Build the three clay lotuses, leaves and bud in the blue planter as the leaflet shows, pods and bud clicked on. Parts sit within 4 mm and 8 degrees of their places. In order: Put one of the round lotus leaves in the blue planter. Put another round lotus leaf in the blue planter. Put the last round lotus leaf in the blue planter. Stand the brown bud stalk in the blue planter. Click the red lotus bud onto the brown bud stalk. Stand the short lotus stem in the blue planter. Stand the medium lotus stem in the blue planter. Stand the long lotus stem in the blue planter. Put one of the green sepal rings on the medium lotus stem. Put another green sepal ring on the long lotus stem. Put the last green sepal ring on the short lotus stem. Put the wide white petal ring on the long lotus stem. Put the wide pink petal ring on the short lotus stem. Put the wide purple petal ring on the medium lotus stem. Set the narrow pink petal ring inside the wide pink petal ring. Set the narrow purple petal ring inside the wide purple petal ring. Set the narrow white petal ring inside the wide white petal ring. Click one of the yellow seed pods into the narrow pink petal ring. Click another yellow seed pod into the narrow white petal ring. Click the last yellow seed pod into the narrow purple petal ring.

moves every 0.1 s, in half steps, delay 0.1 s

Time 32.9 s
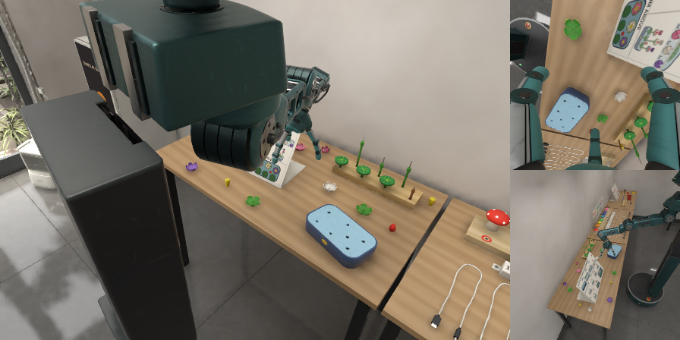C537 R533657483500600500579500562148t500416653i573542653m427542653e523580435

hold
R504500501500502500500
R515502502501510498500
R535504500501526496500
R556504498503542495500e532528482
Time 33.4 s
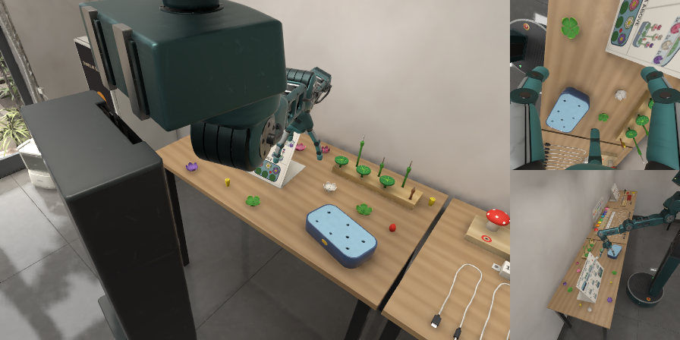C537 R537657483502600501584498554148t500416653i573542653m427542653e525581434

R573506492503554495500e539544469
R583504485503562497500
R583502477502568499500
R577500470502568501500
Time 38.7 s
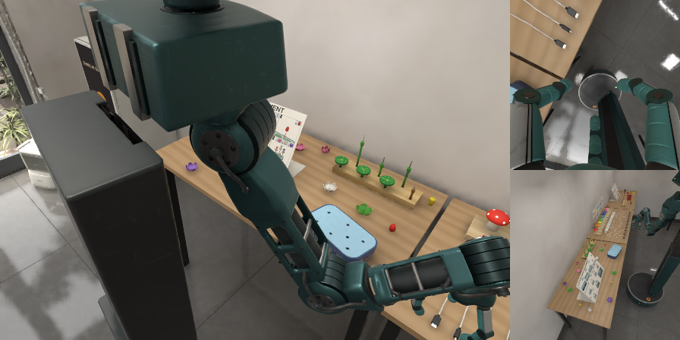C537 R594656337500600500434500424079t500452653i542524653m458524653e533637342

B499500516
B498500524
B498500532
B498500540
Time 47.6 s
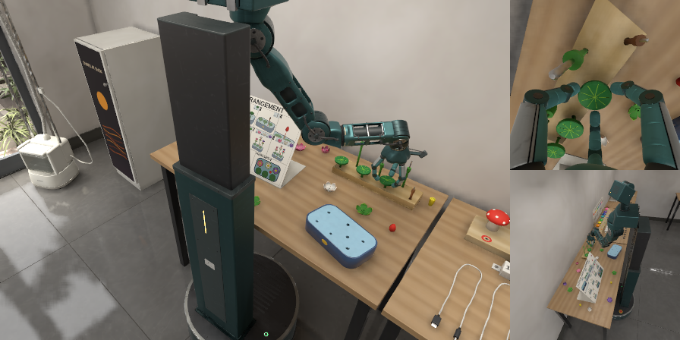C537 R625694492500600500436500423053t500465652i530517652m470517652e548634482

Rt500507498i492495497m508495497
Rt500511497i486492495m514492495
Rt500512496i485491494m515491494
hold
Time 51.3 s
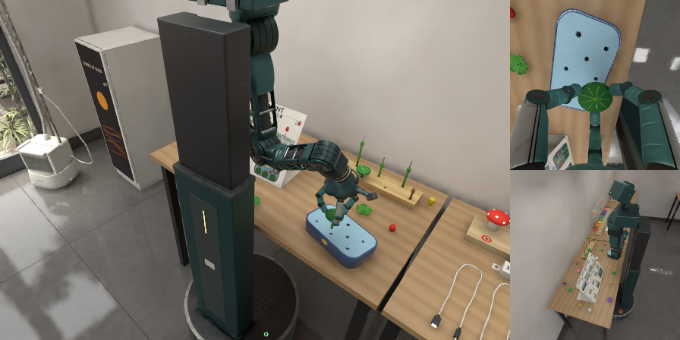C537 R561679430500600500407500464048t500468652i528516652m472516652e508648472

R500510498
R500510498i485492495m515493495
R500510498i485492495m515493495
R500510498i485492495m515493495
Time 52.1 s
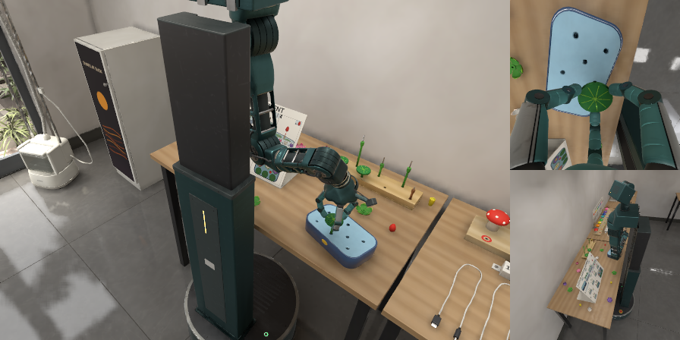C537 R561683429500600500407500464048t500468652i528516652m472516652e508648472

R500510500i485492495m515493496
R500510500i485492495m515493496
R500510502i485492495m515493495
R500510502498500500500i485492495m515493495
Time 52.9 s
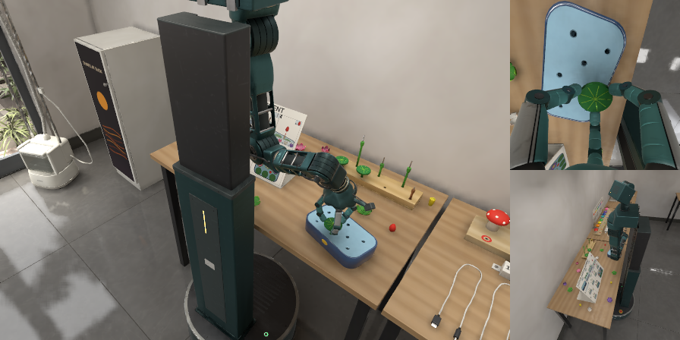C537 R561688429500600499407500464048t500468652i528516652m472516652e507649474

R500510500i485492495m515493495
R500510500i485492495m515493495
R500508500i485492495m515494495
Ri485492495m515494495
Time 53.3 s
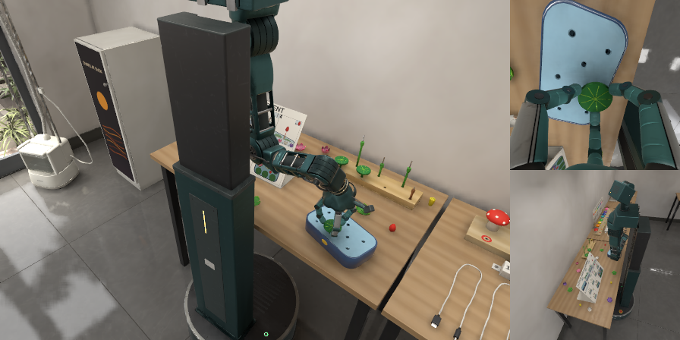C537 R561690429500600499407500464048t500468652i528516652m472516652e506649474

Ri485492495m515494495
Ri485493495m515494495
Rm515494495
Rt500508498i489494496m511495496
Rt500503499i496498499m504498499
Rt500499500i501500500m499500500
R500500500t500499500i501501500m499501500
R500498500t500498500i501501500m498501500
R500494500t500498500i502501500m498501500
R500486500t500494500i505503500m495503500
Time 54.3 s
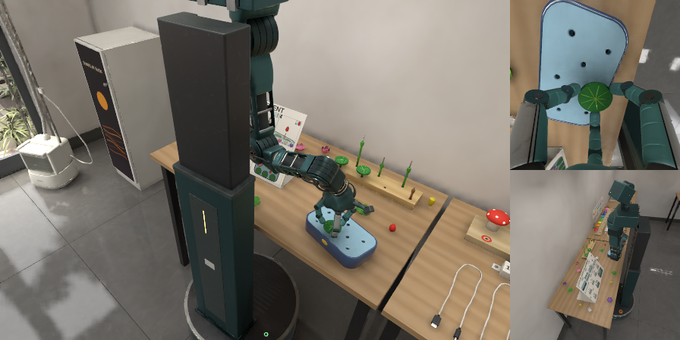C537 R561690429500600499407500464053t500465652i530518652m470518652e506649474

R502472502t500489500i510506500m491505500
R504462508t500488500i510506500m490506500
R513462522500496500500
R521470539500494500500
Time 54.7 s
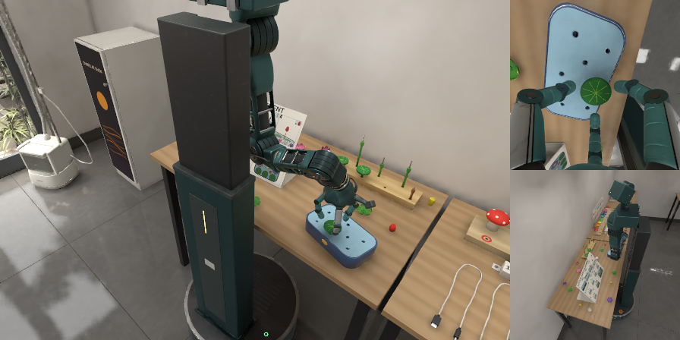C537 R562684430500600499407500464074t500454652i540523652m461523652e507649474

R534482559500494500500
R545490576502492502500
R551496586502490500500
R553500590502490500500
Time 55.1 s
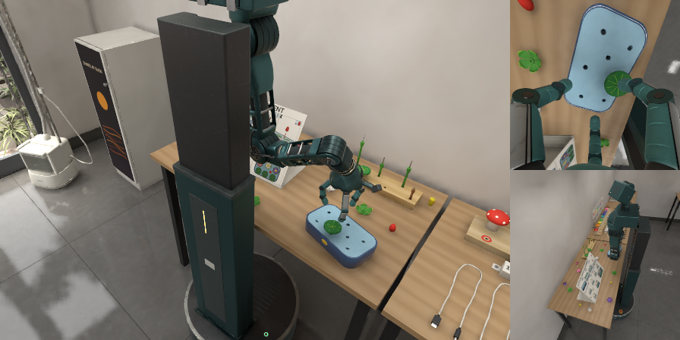C537 R570680444499600499409499458079t500452652i542524652m458524652e508649477

R555502592502490500500
R555504594502490498500
R553506594500490498500
R553506592500490498500
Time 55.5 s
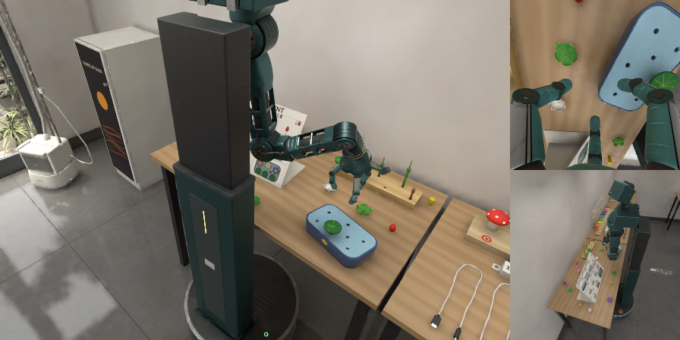C537 R581681464500600499412499452079t500452652i542524652m458524652e511649480

R555508592502490498500
R555508592502490500500
R555508592502490500500
R555510592502490498500
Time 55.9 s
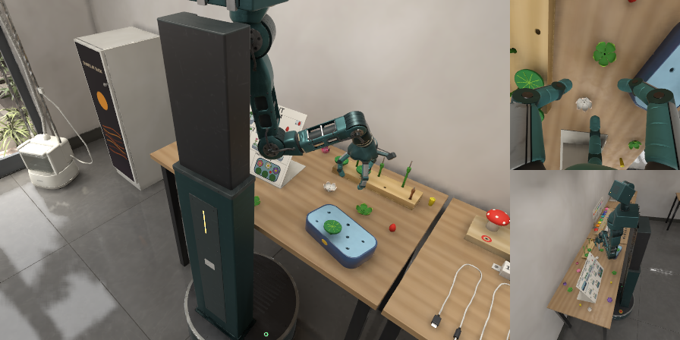C537 R593683484499600499416499445079t500452652i542524652m458524652e519647482

R551512590502490498500
R547512584502490498500
R540514569
R530518551500496498500
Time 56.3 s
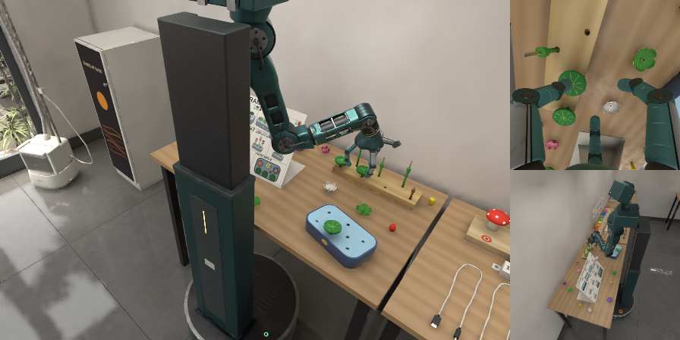C537 R604685503500600500421499439079t500452652i542524652m458524652e527645487

R517518529
R508516514500498500500
hold
hold
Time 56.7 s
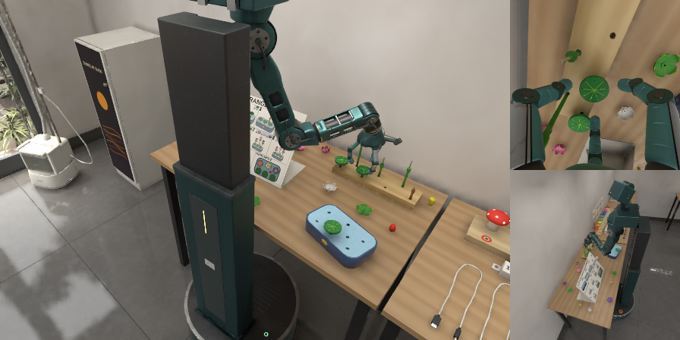C537 R607689508499600499422499438079t500452652i542524652m458524652e530644489

R500500498
hold
R500502500t500503500i498499500m502499500
R500506500t500508500i493496500m507496500
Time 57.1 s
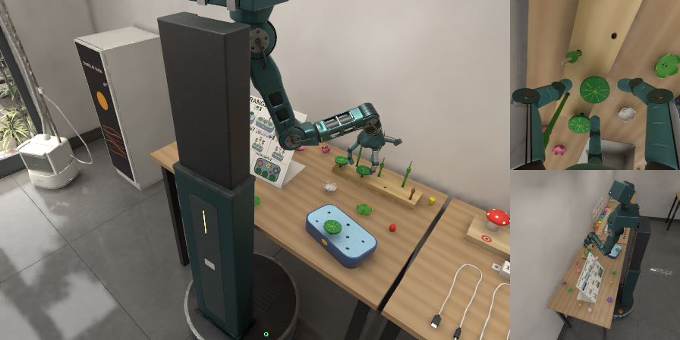C537 R607689508500600499422499438079t500452652i542524652m458524652e529644488

R500512500t500512500i490494500m510494500
R500520500502500498500t500511500i490494500m510494500
R500526498t500501500i498499500m502499500
R500522498t500505499i493496498m507496498
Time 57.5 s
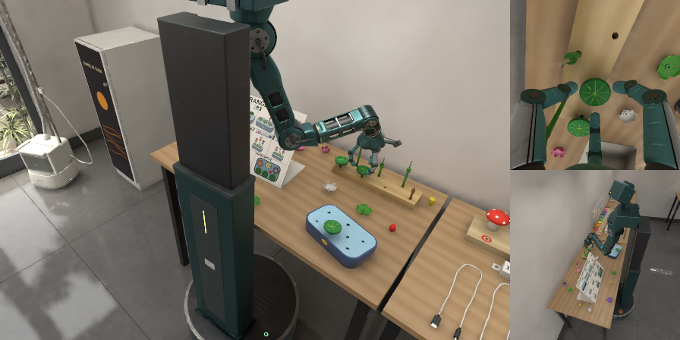C537 R607692508501600500422500438057t500464652i532519652m468519652e528644488

R500516500t500504500i496498500m504498500
Rt500503500i496497499m504497499
Rt500506499i492495498m508495498
Rt500510497i486492495m514492495
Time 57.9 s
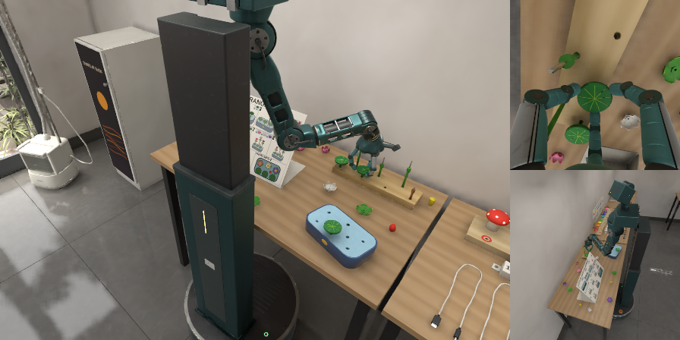C537 R608695508501600500422501438051t500466652i529517652m471517652e528644488

hold
Rt500510497
hold
R500494500
R500486500
R500468500
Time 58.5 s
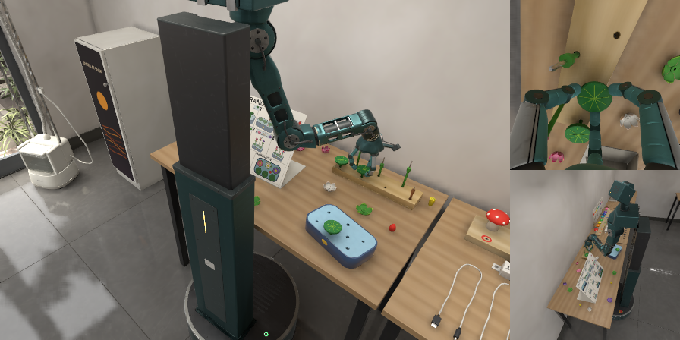C537 R607694508501600500422501438048t500467652i528516652m472516652e528644488

R500452500
R496444496
R492448488500502500500
R479458473502506502500
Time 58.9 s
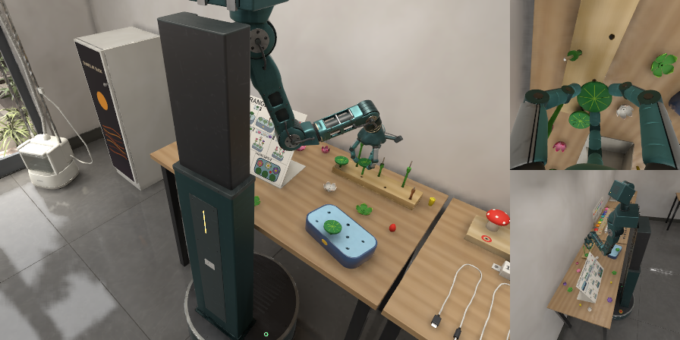C537 R606683507501600500421501438048t500467652i528516652m472516652e529644488

R462468455500510502500
R446476436500514500500
R435482424500516500500
R431488418500516502500
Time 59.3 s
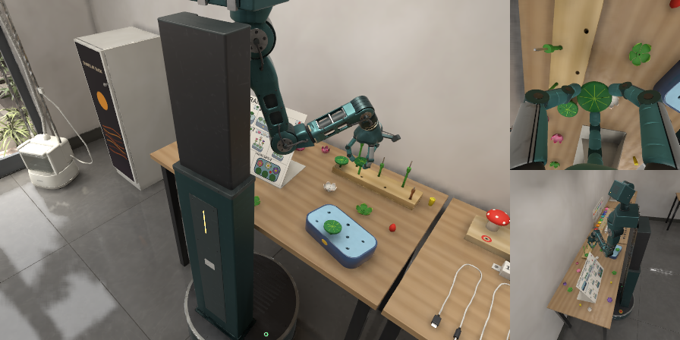C537 R596677494501600501416502446048t500467652i528516652m472516652e520647484

R431492416498516502500
R429494414498518502500
R429496414500518502500
R429498414500518502500
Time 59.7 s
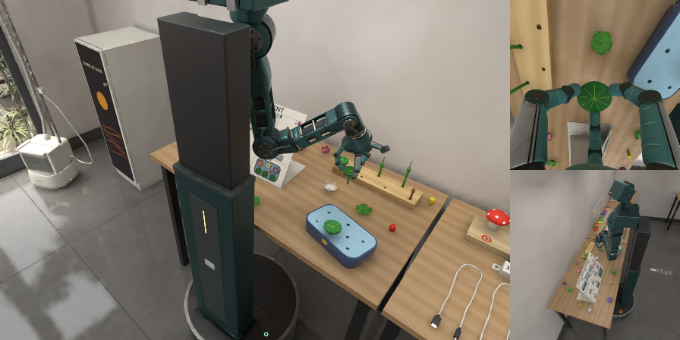C537 R581675476501600501410501457048t500467652i528516652m472516652e508649482

R429498414498518502500
R429498414498520502500
R429500416498520502500
R431504418498518502500
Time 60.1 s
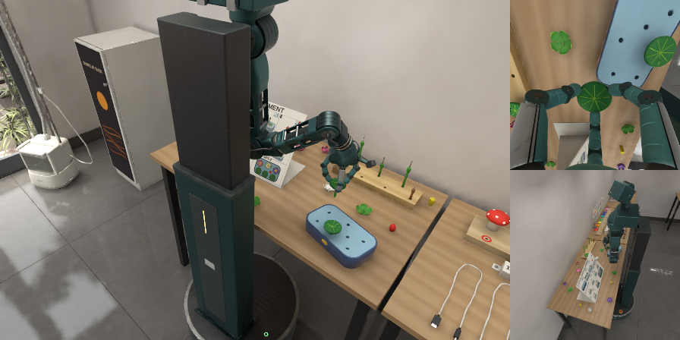C537 R565675458501600501404501471048t500467652i528516652m472516652e500650484

R435506422498518500500
R446508434498516500500
R458512449498512502500
R475516469
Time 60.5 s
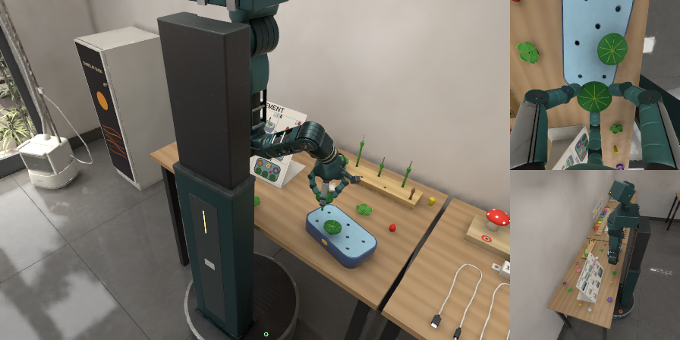C537 R554676444501600501402501482048t500467652i528516652m472516652e498650486

R487518484500504502500
hold
R500504498
hold
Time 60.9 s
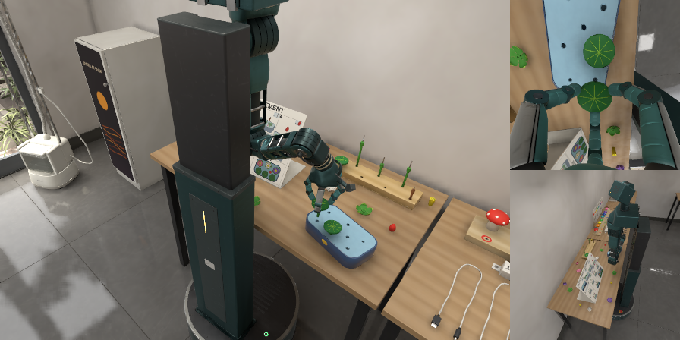C537 R552679442501600501401501484048t500467652i528516652m472516652e497650486

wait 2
R500504500
R500508500
R500510500
R500510500
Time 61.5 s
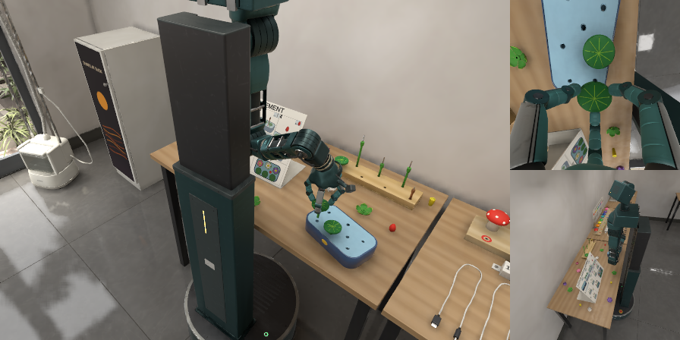C537 R552680442501600501401501484048t500467652i528516652m472516652e497650487

R500510500
R500512498
R498512498
R498510500
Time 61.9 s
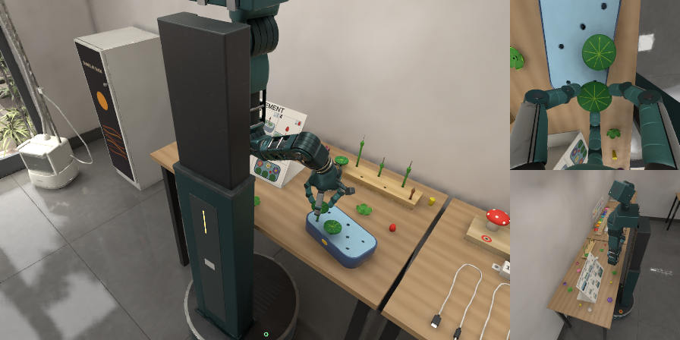C537 R552683442500600501401501484048t500467652i528516652m472516652e497649487

R500510500
R500512500
R500512502
R500510502498500500500
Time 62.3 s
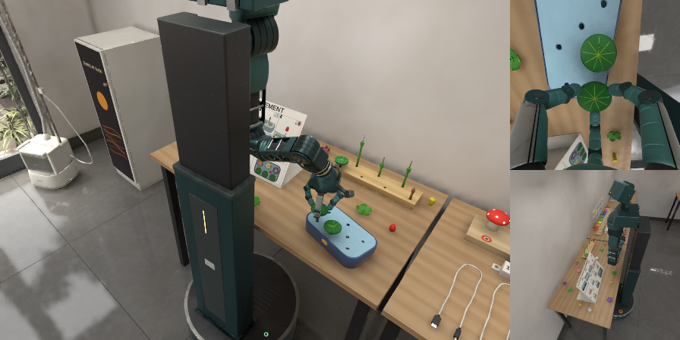C537 R552685442501600501401501484048t500467652i528516652m472516652e496649488

R498510500498500498500
R498512500498500498500
R498512500498500498500
R498510502
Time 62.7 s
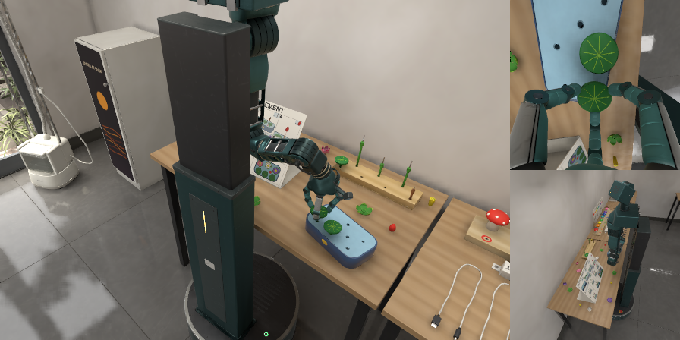C537 R552687442501600499401501484048t500467652i528516652m472516652e495649490

R498510500
R500512500
R500512500i488492496m512492496
R500508500i488492496m512492496
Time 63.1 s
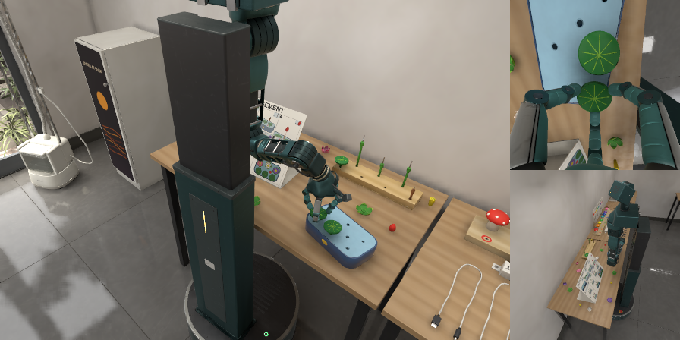C537 R552690442502600499401502484048t500467652i528516652m472516652e494649491

R500504500i488492496m512492496
R500502500i488492496m512492496
Ri488492495m512492495
Ri488492495m512492495
Rt500507498i491494497m509494497
R500500500t500503499i497498499m503498499
Rt500499500i501500500m499500500
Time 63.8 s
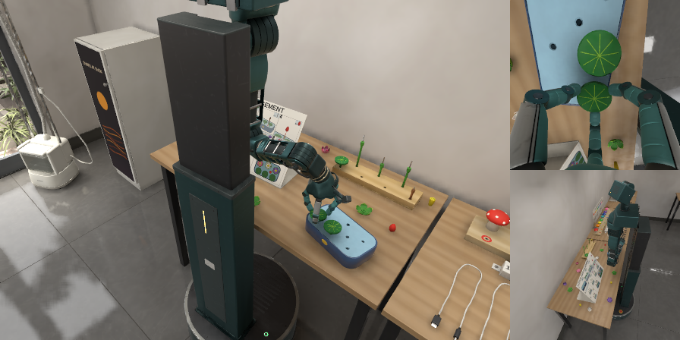C537 R552690442502600499401502484050t500466652i529517652m471517652e494649491

Rt500499500i501501500m499501500
R500498500t500498500i501501500m499501500
R500492500t500498500i502501500m498501500
R500486500t500494500i506503500m495503500
R500474502t500489500i510506500m490506500
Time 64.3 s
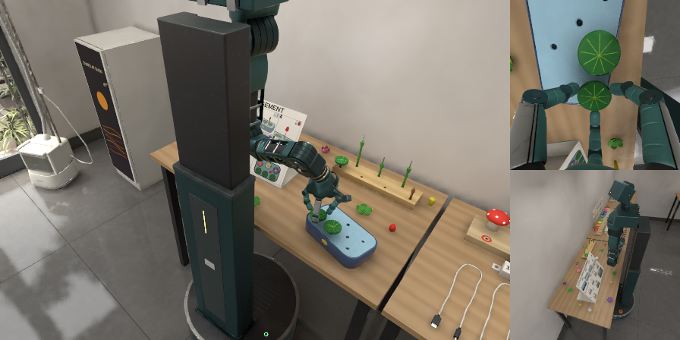C537 R551689442502600499401502483056t500463652i531518652m469518652e494649490

R502462508500498500500t500489500i510506500m490506500
R509462522500494500500
R517470539500492502500
R526482563500488502500t500499501m498501501
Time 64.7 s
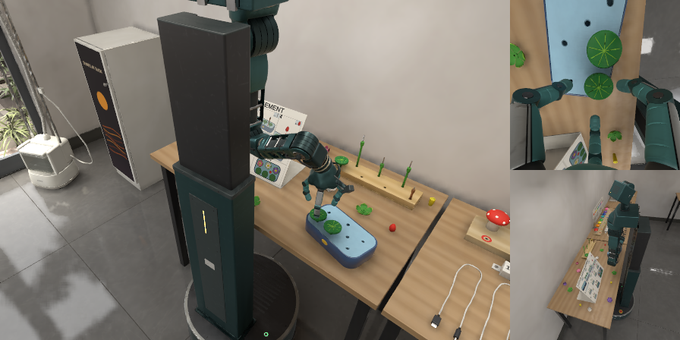C537 R553681447502600498402501480078t500452652i541523652m459523652e494649489

R533490581502484502500
R539494591502482502500
R543498595502480502500
R543502599502480500500
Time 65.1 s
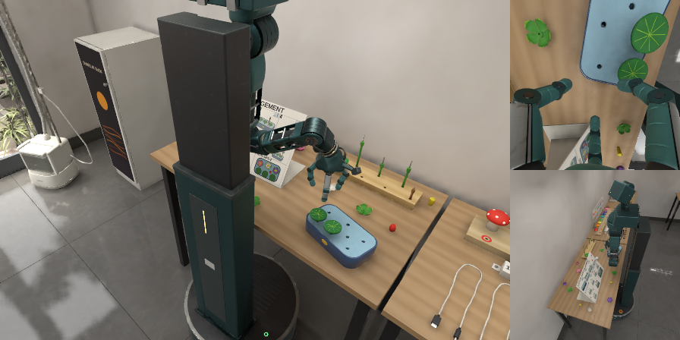C537 R561680466499600499405499467079t500452653i541524652m458524653e491649488

R543504599502480498500
R541504599502480498500
R541506599502480500500
R543508599502482500500
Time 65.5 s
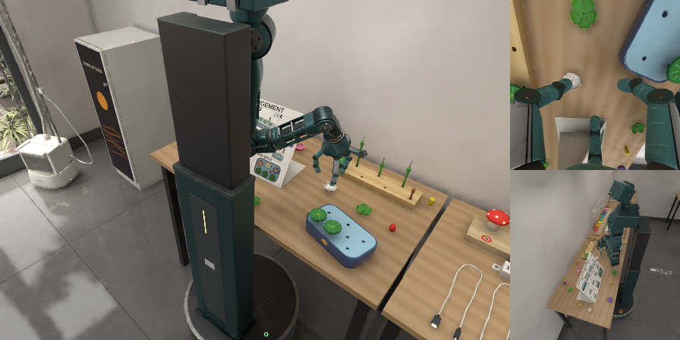C537 R570681487499600499411499454079t500452653i541524652m458524653e494649484

R543508599502482498500
R544508601502482498500
R543508599500482498500
R543510593500484498500
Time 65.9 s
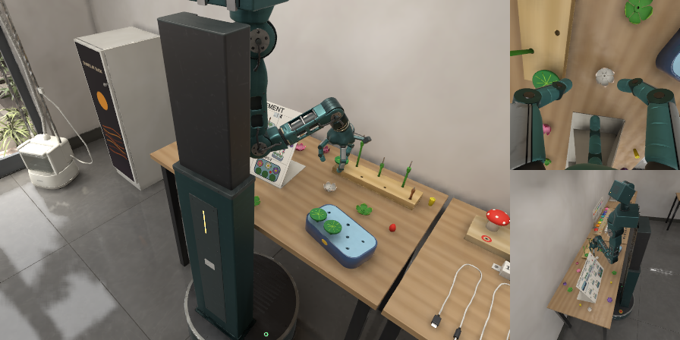C537 R579683508500600498418499442079t500452653i541524652m458524653e505649485

R543514585502488498500
R540516567
R536518547504498500500
R523520525
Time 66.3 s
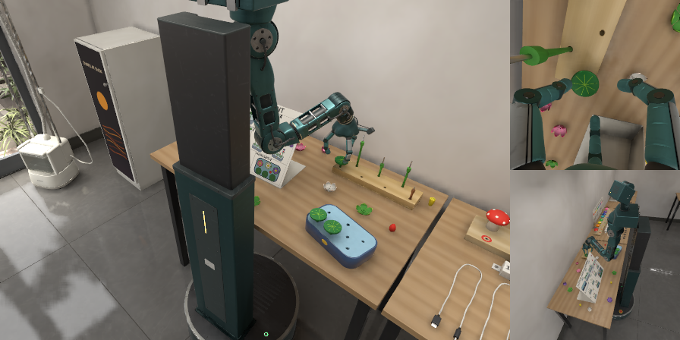C537 R588686523500600499422500438079t500452653i541524652m458524653e515648490

R510516512502500500500
R504510504
hold
hold
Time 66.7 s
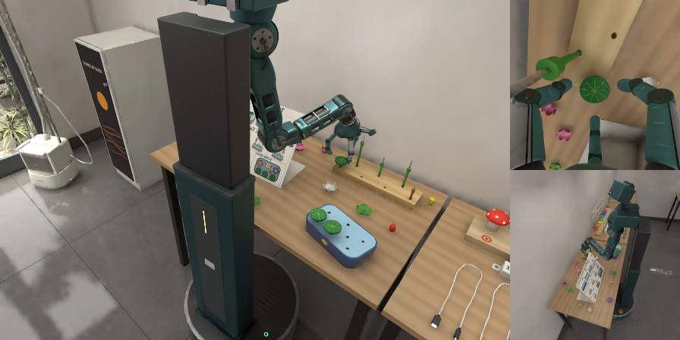C537 R589689525500600500422500438079t500452653i541524652m458524653e516648491

hold
R500504498t500506500i495497501m505497500
R500510498t500512500i491495501m510494500
R500520500t500512500i490494501m511494500
R500528500i494496500m507496500
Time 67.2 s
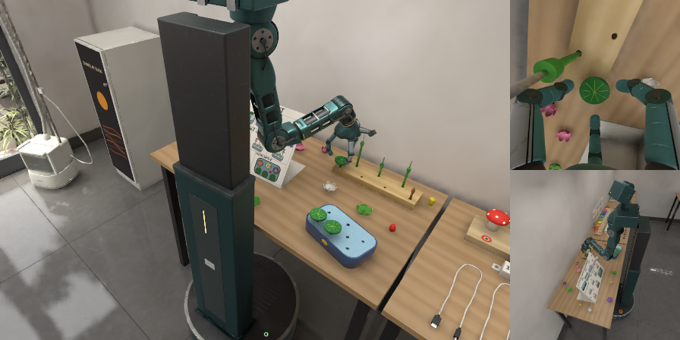C537 R589690524500600500422500438065t500460653i536521653m464521653e515648490

R500524500t500505498i494496498m506496498
R500516498t500503500i497499500m502499500
Rt500503499i496498499m504498499
R500502500t500507499i492495498m508495498
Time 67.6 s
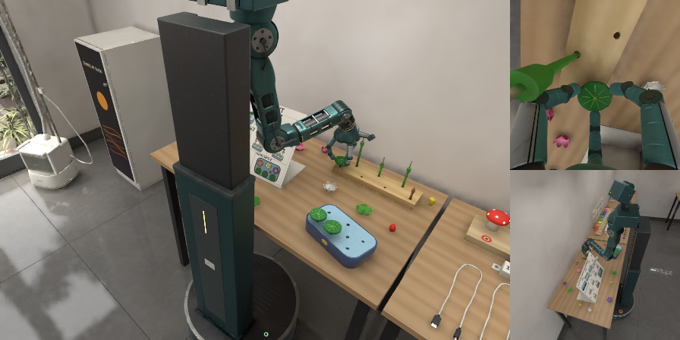C537 R589695524500600500422500438052t500466652i530517652m470517652e515648490

Rt500511497i486492495m515492495
Rt500512496i486492494m515492494
Ri487492495m514492495
hold
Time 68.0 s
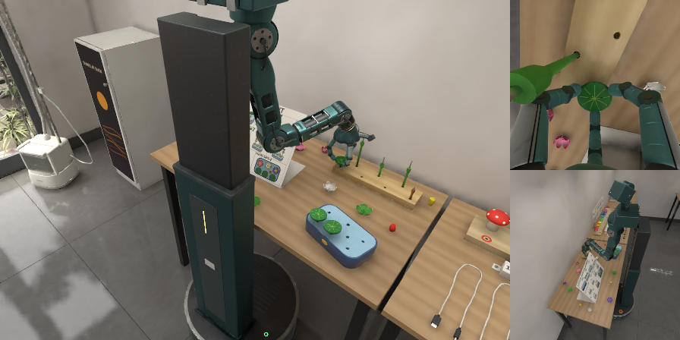C537 R589695524500600500422500438047t500467652i528516651m472516652e515648490

R500494500
R500486500
R500468500
R500450498
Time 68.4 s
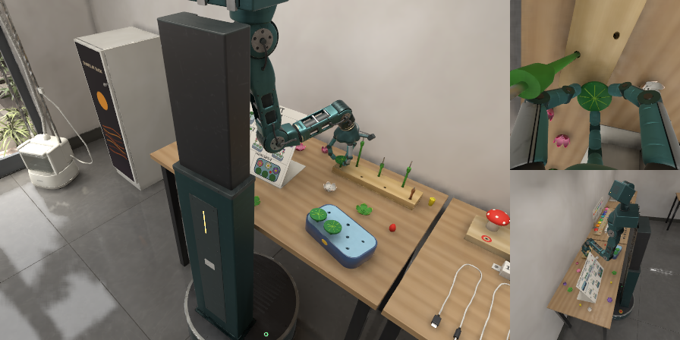C537 R589692524500600500422500438047t500467652i527516651m472516652e515648490

R498444494
R495446484
R487456464500496500500
R480468443
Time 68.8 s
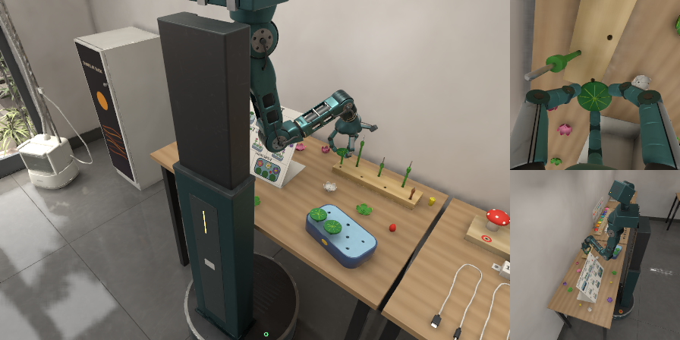C537 R589681522501600500422501438047t500467652i527516651m472516652e516648490

R477478417500496500500
R479486401
R482490393500502502500
R486492390
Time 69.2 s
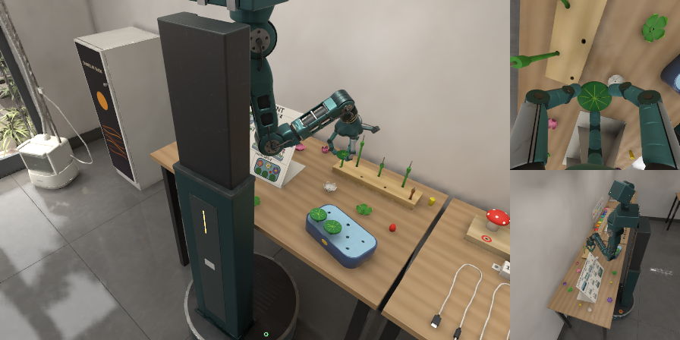C537 R584677503501600500423501436047t500467652i527516651m472516652e511649485

R488492388498504502500
R488494388498504502500
R488496388498504502500
R488496388498504502500
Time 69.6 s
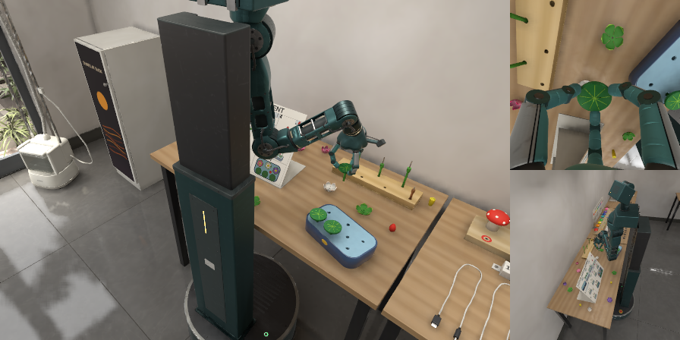C537 R581675479501600501422501438047t500467652i527516651m472516652e511649481

R486496388498504500500i488492496m512492495
R486496388500504500500i488492496m512492495
R486498388500504500500i488492496m512492495
R488498388498506500500i488492495m512491495
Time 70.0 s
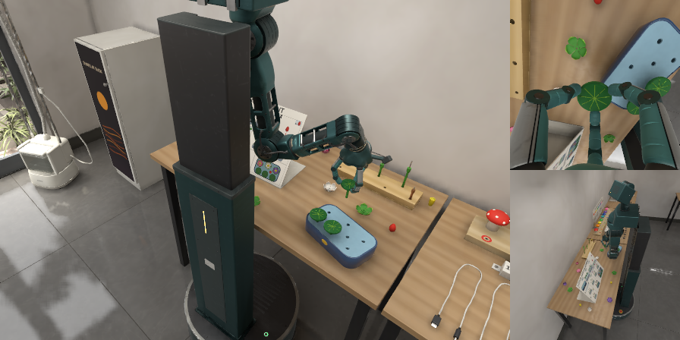C537 R578674455501600501420501440047t500467652i528516652m472516652e515648474

R486498388i488492495m512491495
R482498389498504500500i488492495m512491495
R480502393498504500500t500512496i488492495m512491495
R481504401498504502500i488492495m512491495
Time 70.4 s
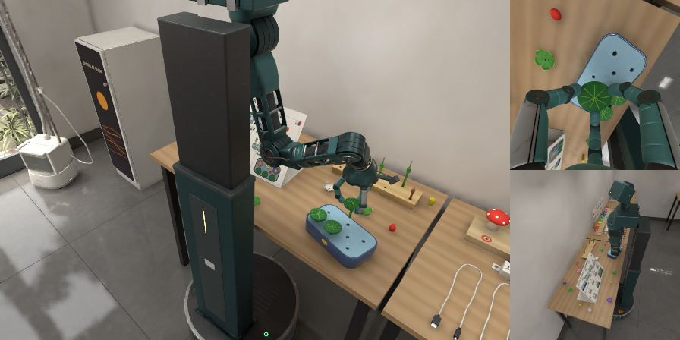C537 R575674431501600501418501443047t500467652i527516652m472516652e519645463

R481508417498504502500i489492495m512491495
R484514437i489491495m512491495
R489518462i489491496m512491496
R495516484i489491496m512491495
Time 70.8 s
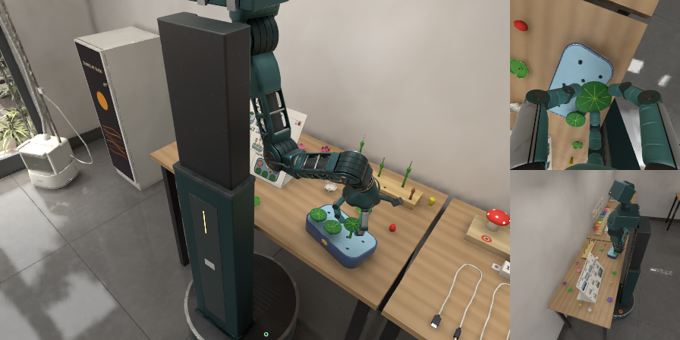C537 R571677415500600500417501445047t500467652i527516651m472516652e520642455

R498510494500502500500i489491496m512491495
Ri489491496m512491495
Ri489491495m512491495
Ri489491495m512491495
